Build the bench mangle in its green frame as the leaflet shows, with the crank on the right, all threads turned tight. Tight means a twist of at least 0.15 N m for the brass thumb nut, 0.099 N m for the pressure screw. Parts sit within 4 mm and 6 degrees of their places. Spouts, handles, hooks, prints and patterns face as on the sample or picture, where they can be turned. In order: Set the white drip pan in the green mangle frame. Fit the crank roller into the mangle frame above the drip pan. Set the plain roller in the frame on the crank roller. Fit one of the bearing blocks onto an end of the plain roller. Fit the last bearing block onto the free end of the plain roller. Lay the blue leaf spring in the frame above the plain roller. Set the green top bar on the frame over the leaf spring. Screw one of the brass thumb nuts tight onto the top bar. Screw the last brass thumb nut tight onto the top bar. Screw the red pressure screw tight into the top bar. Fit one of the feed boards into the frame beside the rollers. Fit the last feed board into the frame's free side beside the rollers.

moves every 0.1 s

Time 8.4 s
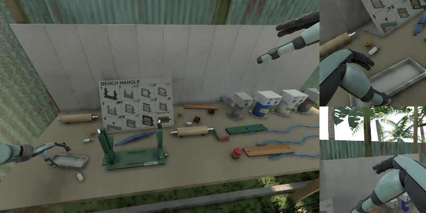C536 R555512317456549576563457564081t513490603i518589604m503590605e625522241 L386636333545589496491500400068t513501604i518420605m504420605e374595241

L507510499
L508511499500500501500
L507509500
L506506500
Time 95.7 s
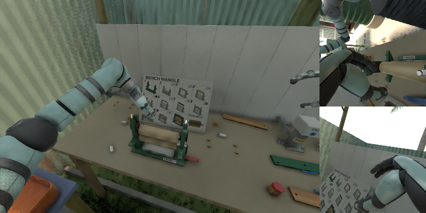C536 R598544326434561544497440580062t513502604i517577606m503576605e626590246 L487582354537587532440496580039t513486604i518435605m503435605e420562301

B522533461
B528541452
B532546446
B535549442
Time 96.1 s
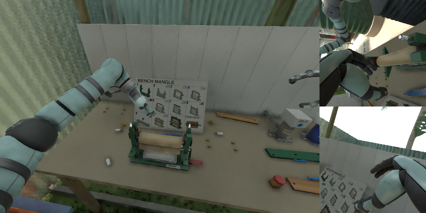C536 R598544326435562543496440580062t513502604i517577606m503576605e630589247 L487583354538587532440497580039t513486604i518435605m503435605e423562298

B535549441
B532546445
B528541451
B523533460
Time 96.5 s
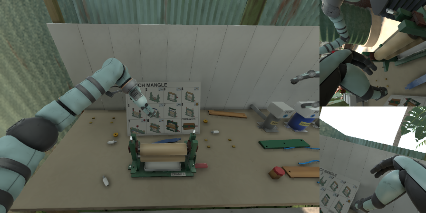C536 R599544326435562543496440580062t513502604i517577606m503576605e630590245 L488583353538587531440497580039t513486604i518435605m503435605e424562298

B517524472
B509513485
hold
hold
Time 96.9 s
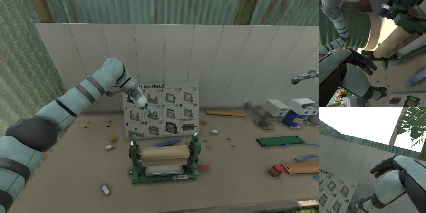C536 R599544325435562543496440580062t513502604i517577606m503576605e629590243 L489583353538587531440497580039t513486604i518435605m503435605e423562300

hold
hold
hold
hold
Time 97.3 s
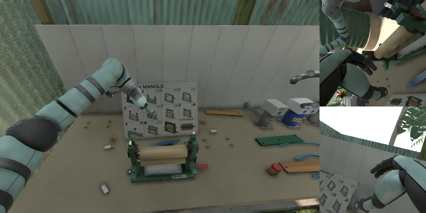C536 R598544326435562543496440580062t513502604i517577606m503576605e627589245 L488583353538587532440497580039t513486604i518435605m503435605e422562301

hold
hold
hold
R499500498 L499501498
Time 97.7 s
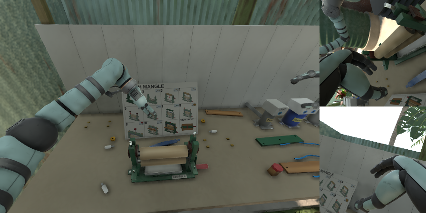C536 R598544326435562543496440580062t513502604i517577606m503576605e627590244 L488583353537587532440497580039t513486604i518435605m503435605e422562301

R498506500e504500494 L498507500e503513502
R498514501e507504490 L498515500e503524505
R498521501499500500500e505512492 L499522500499500500500e500531506
R498524501e503517494 L499525500e499532506
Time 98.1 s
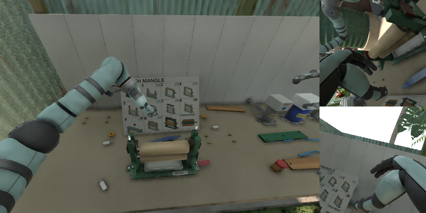C537 R598545323435563543496441581062t513502604i517577606m503576605e630585237 L488584350537587531440498580039t513486604i518435605m503435605e422564299

R499523500e502519495 L499524500e497530506
R499520498e501519497 L499521499e496528506
R499518498e501519499 L499519498e497527506
R499517498e501518501 L499517498e497524506
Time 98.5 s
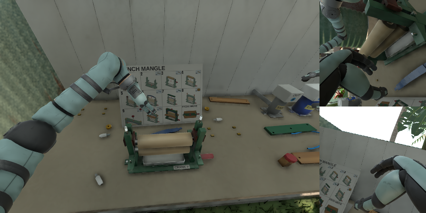C540 R599544318435562543496441581062t513502604i517577606m503576605e630584230 L489584345537587531440497580039t513486604i518435605m503435605e421567296

R499517498e501518501 L499516498e497523507
R499516499e501518501 L499516499e496524507
R499516498e501518501 L499517499e496524508
R499516497e501519501 L499516498e495524508
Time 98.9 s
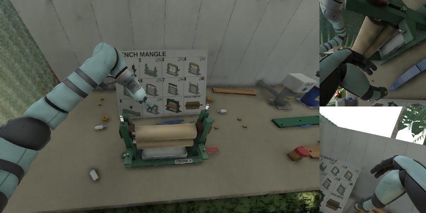C543 R600541310435563543497441581062t513502604i517577606m503576605e631579222 L489580338537587531440497580039t513486604i518435605m503435605e419565292

R499512497e501518502 L499512497e495521509
R499506496501500500500e501512502 Le496514507
R499499496e501504500 L500498497501500500500
hold
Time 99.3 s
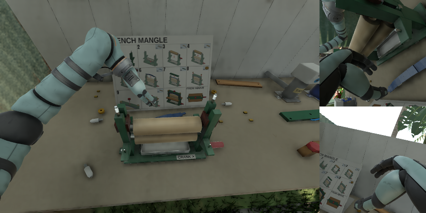C545 R600536305435562544497440580062t513502604i517577606m503576605e632577218 L490575332537587532440496580039t513486604i518435605m503435605e417564290

hold
hold
hold
L500505501499501500500
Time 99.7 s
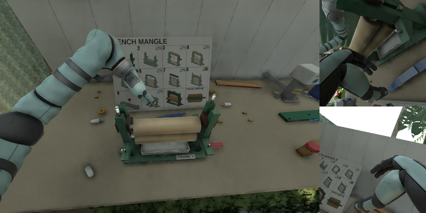C545 R600536305435562544497440580062t513502604i517577606m503576605e632577218 L490575333537587532440496580039t513486604i518435605m503435605e417564291

L503510501499503500500
L506516501498506502500
L508521501498508503500
L509525502497510503500
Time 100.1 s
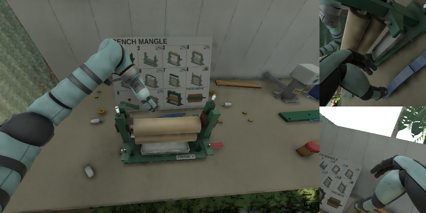C545 R600536305435562544497440580062t513502604i517577606m503576605e632577218 L493584334538589525449498586039t513486604i518435605m503435605e422566292

L510528502496511504500
L510526502497510504500
L508521501498508503500
L506515500499505502500
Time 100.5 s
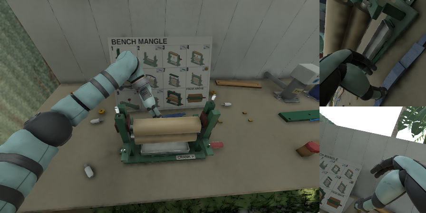C545 R600536305435562544497440580062t513502604i517577606m503576605e632577218 L497595335536592515462500592039t513486604i518435605m503435605e432567293

L503511500500503501500
L501505500
hold
hold
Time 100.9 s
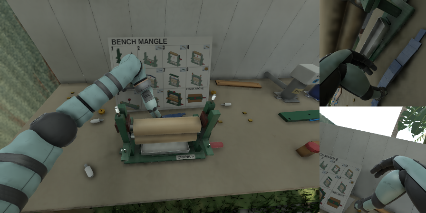C545 R600536305435562544497440580062t513502604i517577606m503576605e632577218 L498597335536592514463500593039t513486604i518435605m503435605e435568294

L501503499
L503508499
L505511500
L506512501500500499500
